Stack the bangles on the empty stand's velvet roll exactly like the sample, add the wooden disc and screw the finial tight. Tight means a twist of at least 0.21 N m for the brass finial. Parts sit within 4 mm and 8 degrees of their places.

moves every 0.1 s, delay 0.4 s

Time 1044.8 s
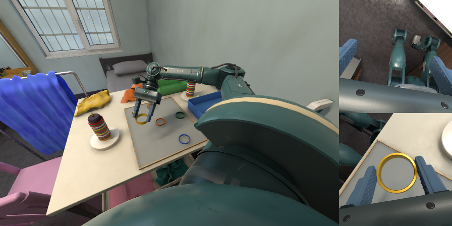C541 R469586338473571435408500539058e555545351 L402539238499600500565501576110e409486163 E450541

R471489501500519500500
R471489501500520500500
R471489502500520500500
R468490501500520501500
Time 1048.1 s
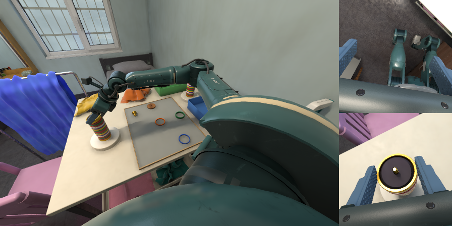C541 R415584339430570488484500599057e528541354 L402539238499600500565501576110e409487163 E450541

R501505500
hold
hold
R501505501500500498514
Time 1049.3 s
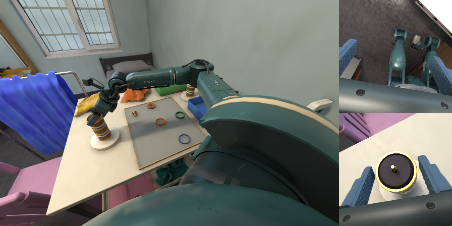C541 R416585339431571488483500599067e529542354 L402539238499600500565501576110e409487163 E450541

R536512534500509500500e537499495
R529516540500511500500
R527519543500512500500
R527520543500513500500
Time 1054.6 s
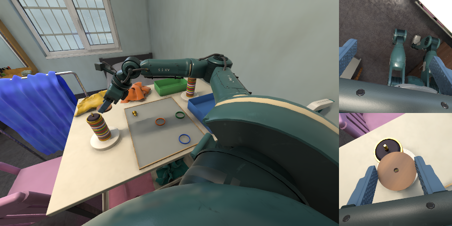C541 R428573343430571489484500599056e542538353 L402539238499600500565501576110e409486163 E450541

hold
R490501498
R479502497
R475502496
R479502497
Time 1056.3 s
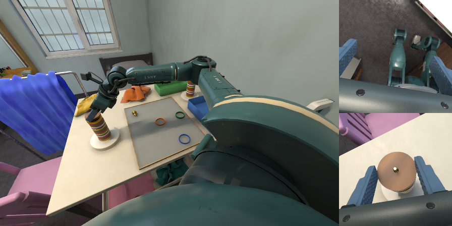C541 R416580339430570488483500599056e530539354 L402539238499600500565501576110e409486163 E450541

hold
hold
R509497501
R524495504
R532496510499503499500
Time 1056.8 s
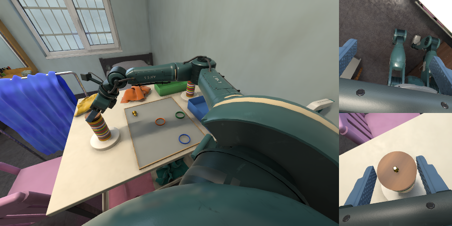C541 R416580339430571488483500599061e529539354 L402539238499600500565501576110e409487163 E450541

R530501515498507495500
R522507518496511491500
R513512520495514490500
R508514521495515489477
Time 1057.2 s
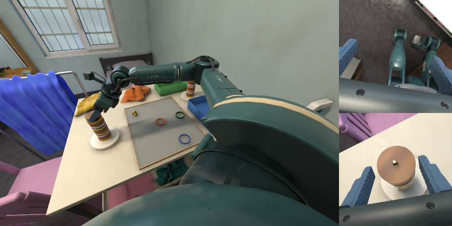C541 R419580339431571488483500599067e534539354 L402539238499600500565501576110e410486163 E450541

R506514521495515489500
R506514521494516489500
R507515521494516489500e489494500
R507514520495515489500e488495500 Le500500500
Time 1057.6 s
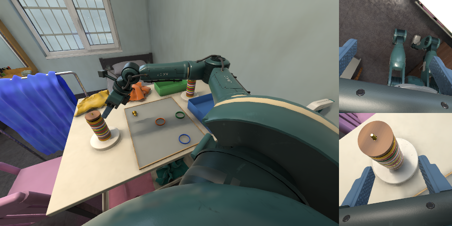C541 R431582347437577494498506600067e541538354 L402539238499600500565501576110e409486163 E450541

R507513520495515489500e488497500
R507514520495515489500
R508515520495516489500
R507513520495516489500
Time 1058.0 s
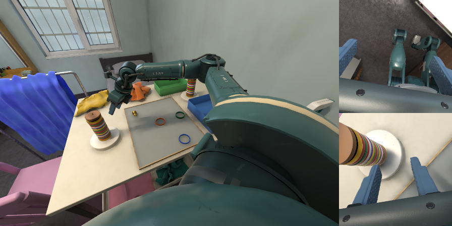C541 R433587356449586500522513597044e536536354 L402538238499600500565501576110e409486163 E450541

R508514519495515489500
R508514519495515489500
R508514519495515489500
R507513518494515489500
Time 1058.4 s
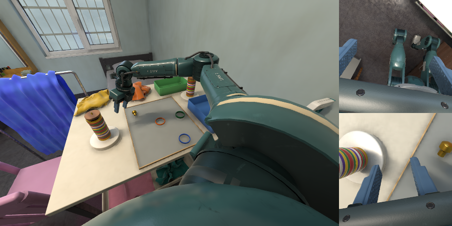C541 R436593365464593503545514588044e531536354 L402538238499600500565501576110e410486163 E450541

R507513519495515489500
R507513519495515489500
R508513518495515489500
R507511516495514490500
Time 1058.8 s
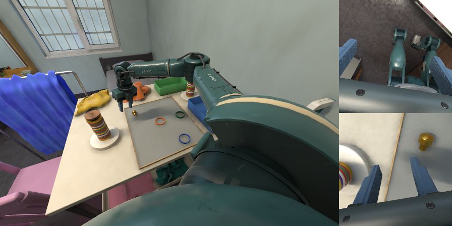C541 R439599373481598502566512574044e523536353 L402538238499600500565501576110e410486163 E450541

R505509513497511492500
R503506508498507495500
R502503504
R501501501500501499500
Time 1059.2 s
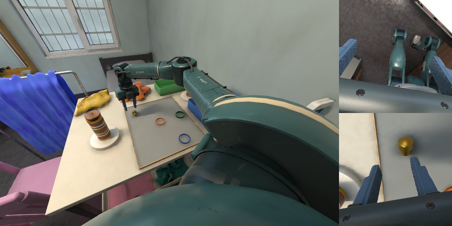C541 R442604381496600496582505557044e512539351 L402538238499600500565501576110e410486163 E450541

hold
hold
R499509502500501500500
R499518503
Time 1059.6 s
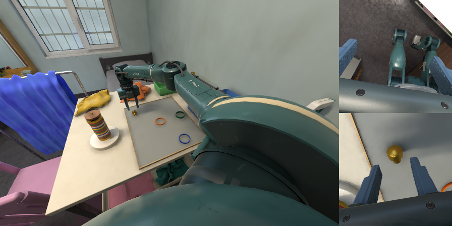C541 R444607384504600492588500547044e505541349 L402538238499600500565501576110e410486163 E450541

R499522502500501500500
R500520501
R500516501
R500512501
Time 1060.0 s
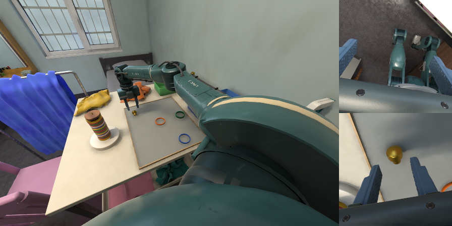C541 R444608385504600492589500546044e504542348 L402538238499600500565501576110e409486163 E450541

hold
R500502500
hold
R500500500500501500473
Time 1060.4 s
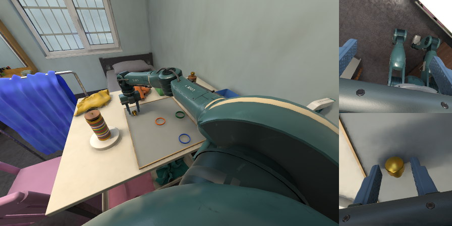C541 R444617385504600492589500546044e502547347 L402538238499600500565501576110e410486163 E450541

hold
R500500500500500500500
hold
hold
hold
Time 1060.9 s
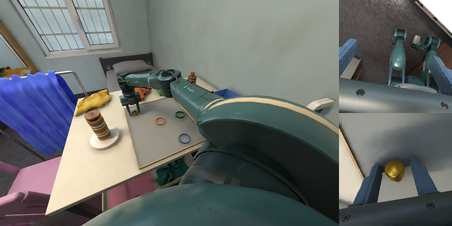C541 R444618385504600492589500545044e501548347 L402538238499600500565501576110e410486163 E450541

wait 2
R500485497501499501500
R499471494501498502500
R496467492503494507500
R492473489505490511500
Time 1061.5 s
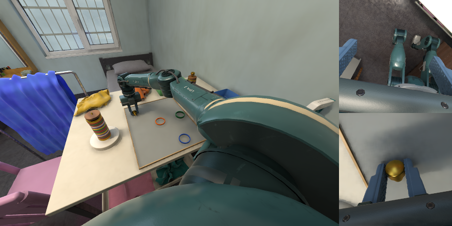C541 R444618385504600492589500545027e501548347 L402538238499600500565501576110e410486163 E450541

R489477488506487513500
R488478487506487513500
R488478487507487513500
R489478487507487513500
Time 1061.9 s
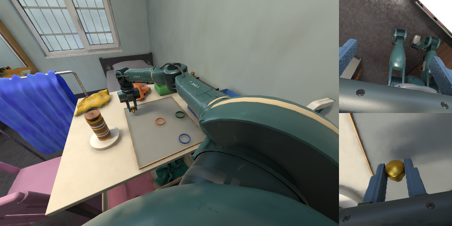C541 R443611384502600494588501547027e508542350 L402538238499600500565501576110e409486163 E450541

R489478487506487514500
R488478486506487514500
R489478486506487513500e519493501
R489478486506487513500e516495501
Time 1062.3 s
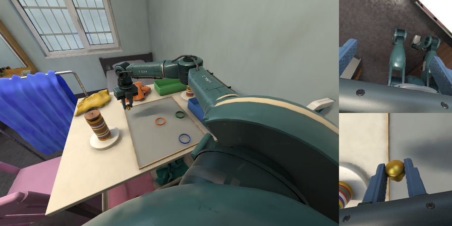C541 R438600378481598503575512565027e520537353 L402538238499600500565501576110e410486163 E450541

R489478487507488513500
R489478486507487513500
R489477485506487513500
R489477485506487513500
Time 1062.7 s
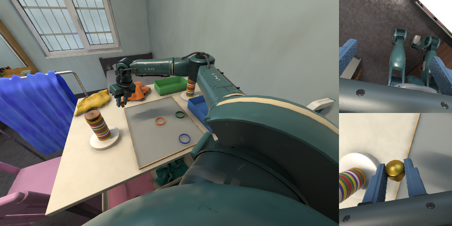C541 R434591372461592506558519579027e529536354 L402538238499600500565501576110e409486163 E450541

R489478485507487513500
R489478484507487513500
R488481482506487514500
R487486479506487514500
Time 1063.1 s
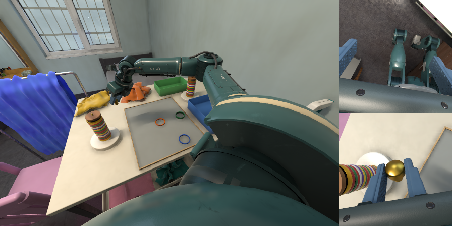C541 R429582366444582506538520590027e535536354 L402539238499600500565501576110e409487163 E450541

R485492474506487513500
R484496471507488513500
R483500469507487513500
R483501469506487513500e494506501
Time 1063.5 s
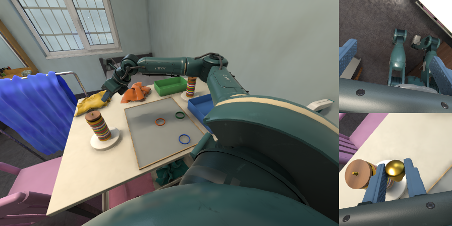C541 R424573359428569501517516597027e539537354 L402539238499600500565501576110e409487163 E450541

R486501474505490511500e494505500
R490501480504492508500
R495500488502495505500
hold
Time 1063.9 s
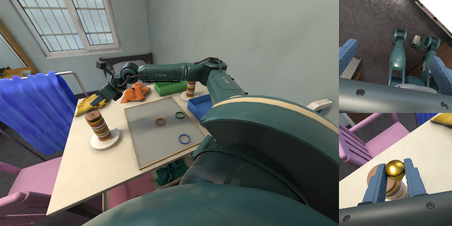C541 R418571347417555493496507600027e539541354 L402539238499600500565501576110e409487163 E450541

hold
hold
R504502501
R508504502
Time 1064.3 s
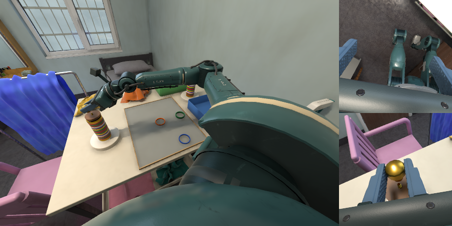C541 R413571339412545485483500599027e537543354 L402539238499600500565501576110e409486163 E450541

R507505501
R503505500
R500506500
R500507500
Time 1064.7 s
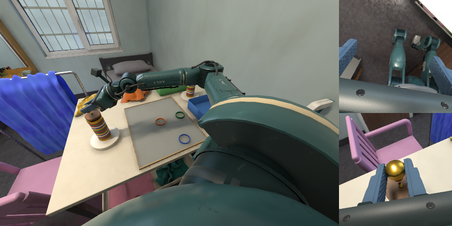C541 R414571339412544485483500599027e537543354 L402539238499600500565501576110e409486163 E450541

R500505500
hold
R500501500
hold
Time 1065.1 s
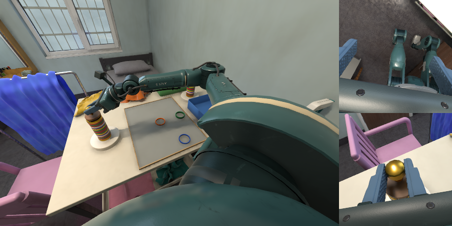C541 R415574339412544485483500599027e539544354 L402539238499600500565501576110e409486163 E450541

R500501500500500499519
hold
hold
hold
hold
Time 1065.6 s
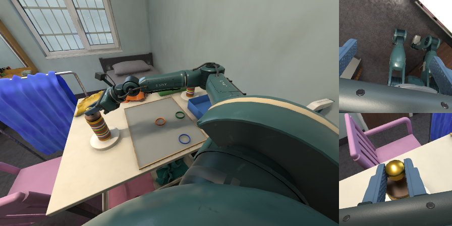C541 R415575339411544485483500599027e539544354 L402539238499600500565501576110e409486163 E450541

hold
hold
R500501500503498496500
R500501500505495492500
R500501500507492488500
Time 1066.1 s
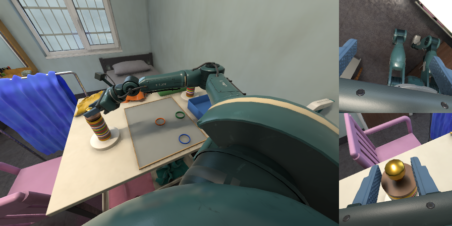C541 R415575339412545485483500599046e539544354 L402539238499600500565501576110e409486163 E450541

R501501500507491486500
R501500500508491485500
R501501500508491485500
R501501500508491486500
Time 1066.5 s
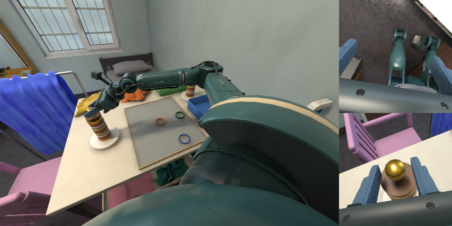C541 R415575339415550484480498598046e537543354 L402539238499600500565501576110e409486163 E450541

R501501500508491486500
R501501500508491485500
R501501500508491485500
R501500500508491485500
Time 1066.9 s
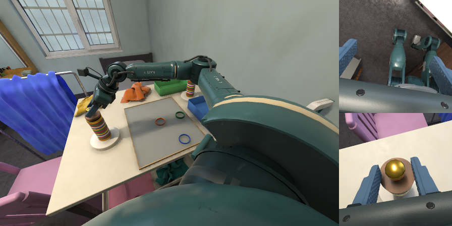C541 R416576339432570480464492593046e530539354 L402539238499600500565501576110e409486163 E450541

R502500500509491486500
R501500500509491486500
R501501500508491485500
R501500500508491485500
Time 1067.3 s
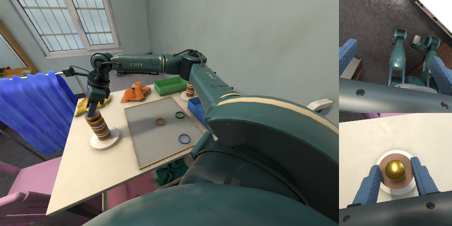C541 R416576339451585481450491586046e520534353 L402539238499600500565501576110e409486163 E450541

R501500500508491486500
R501500501508491486500
R501500501508491486500e473489485
R501499500507493488500
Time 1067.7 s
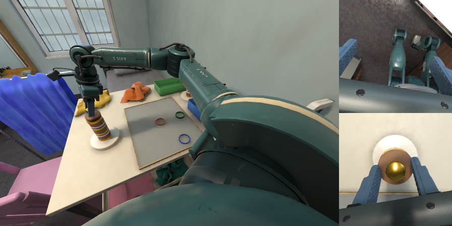C541 R417576339470594486438492578046e509529349 L402539238499600500565501576110e409486163 E450541

R501499500505495491500
R501500500503497495500
R500500501
hold
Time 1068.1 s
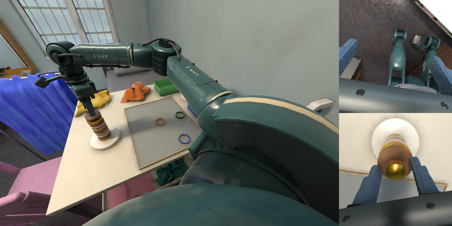C541 R417576339494600496426498568046e497525344 L402539238499600500565501576110e409487163 E450541

hold
R500500501500500500472
hold
R500501501
R500501500500503500500
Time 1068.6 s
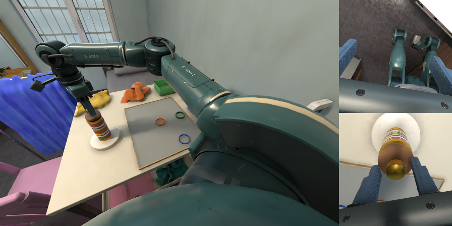C541 R418576339500600500424500565046e493524341 L402539238499600500565501576110e409486163 E450541

R500501501500514500500
R500501501500527500500
R500501501500540500500
R500501501500550500500
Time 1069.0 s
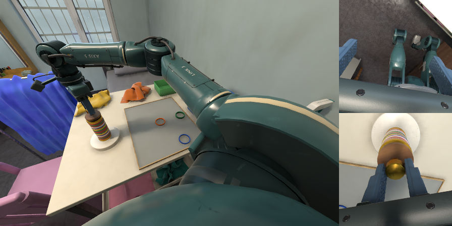C541 R418576339500600500424500565028e493524341 L402539238499600500565501576110e409487163 E450541

R500501501501555500500
R500501501501555500500e500493498
R500501501500555500500
R500500501500556500500
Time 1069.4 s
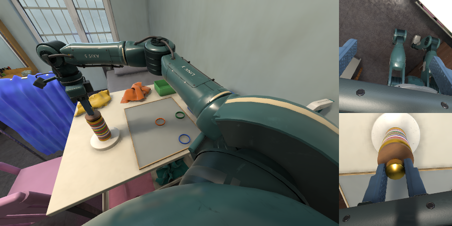C541 R418576340500600500451500587027e493523341 L402539238499600500565501576110e409487163 E450541

R500500501501556500500
R500500501500555500500
R500500501500555500500
R500500501500556499500e499491496
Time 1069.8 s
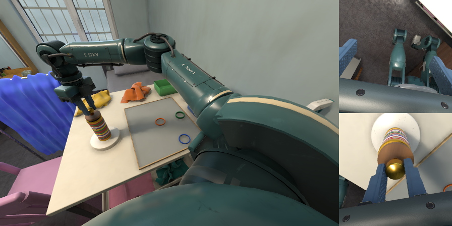C541 R418576339500600500529500596027e493521340 L402539238499600500565501576110e409487163 E450541

R500500501500556500500
R500500501501555500500
R500500501501555499500
R500500501500555499500
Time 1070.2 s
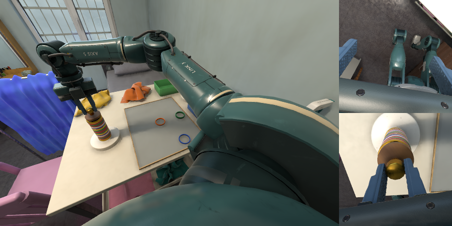C541 R418576339500600500589500546027e493519340 L402539238499600500565501576110e409486163 E450541

R501500501500556500500
R501500501500554500500
R501500501500547499500
R501500501500536499500
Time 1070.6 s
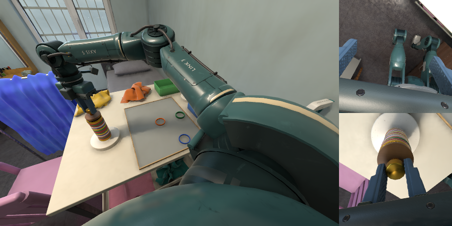C541 R418576339500600500594500467027e493516338 L402539238499600500565501576110e409486163 E450541

R501500501500521500500
hold
hold
hold
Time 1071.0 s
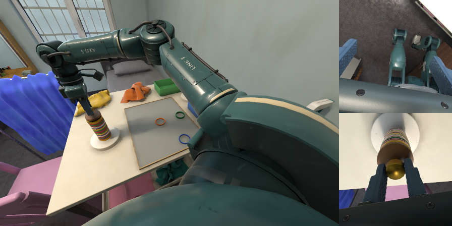C541 R418576339500600500546500411027e493514337 L402539238499600500565501576110e409486163 E450541

R501500501500499499515
hold
hold
hold
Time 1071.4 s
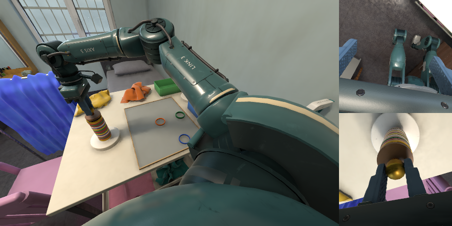C541 R418576339500600500529500404027e493514337 L402539238499600500565501576110e409487163 E450541

R500500499500500500500
hold
R500500500500493500500
R500499500500479500500
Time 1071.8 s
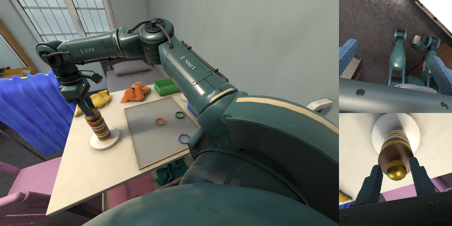C541 R418576340500600500529500404042e492514337 L402539238499600500565501576110e409486163 E450541

R500500500500465500500
R500500500500453500500
R500501500500447500500
R500500500500444500500
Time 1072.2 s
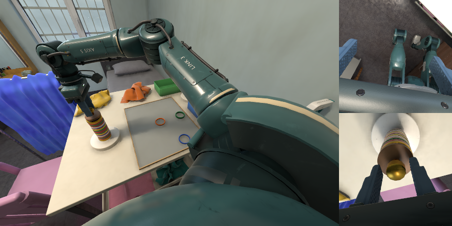C541 R418576340500600500536500407042e493514337 L402539238499600500565501576110e409486163 E450541

R500500500500444500500
R500500500500444500500e500503501
R500500500500444500500
R499500500500444500500
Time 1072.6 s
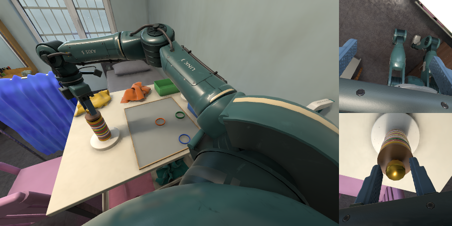C541 R418576340500600500587500451042e493516338 L402539238499600500565501576110e409486163 E450541

R500500500500444500500
R500501500500444500500
R500500500500444500500
R500500500500444500500
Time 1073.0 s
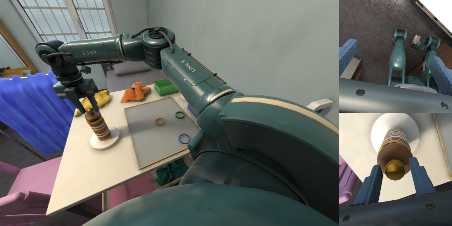C541 R418576340500600500595500530042e493518339 L402539238499600500565501576110e409486163 E450541

R500500501500444500500
R500500500500445500500
R500500500500444500500e500502501
R500500500500444500500
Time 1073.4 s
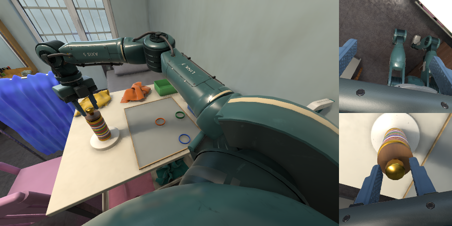C541 R418576339500600500543500590042e493521340 L402539238499600500565501576110e409486163 E450541

R500500500500444500500
R500501500500444500500
R500500500500444500500
R500500500500444499500
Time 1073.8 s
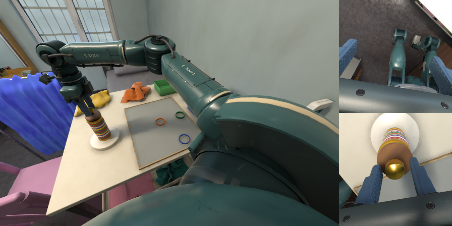C541 R418576340500600500474500597042e493523340 L402539238499600500565501576110e409486163 E450541

R500500500500444499500
R500500500500444500500
R500500500499444500500
R500500500500444500500e500500500
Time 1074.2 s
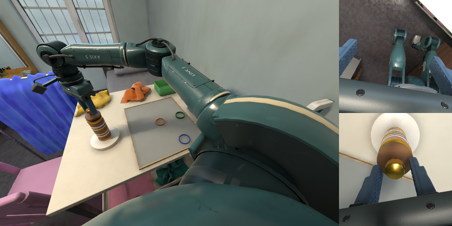C541 R418576340500600500407500538042e493525341 L402539238499600500565501576110e409487163 E450541

R500500500500444500500
R500500500500444500500
R500501500500449500500
R500500500500457500500
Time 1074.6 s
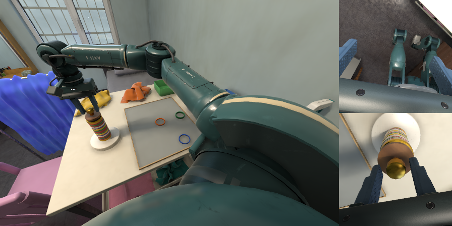C541 R418576340500600500409500458042e493526341 L402539238499600500565501576110e409487163 E450541

R500500500500471500500
R500500500500487500500
hold
hold
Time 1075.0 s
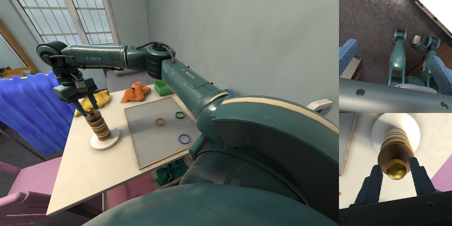C541 R418576340500600500456500410042e493527341 L402539238499600500565501576110e409487163 E450541

R500500500500500500476
hold
hold
hold
